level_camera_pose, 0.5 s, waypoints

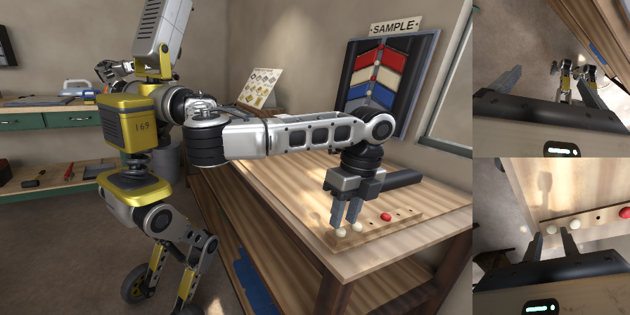R 242 300 387, 0 100 0, 93 0 38, 36. L -354 206 1183, 0 100 0, 79 0 -62, 110. Base. Camera 364, 1 39 92, 100 -3 0
R561575347500600500593500538036 L412552546500600500579500438110 B500500500

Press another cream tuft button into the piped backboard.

R561580347500600500593500538036
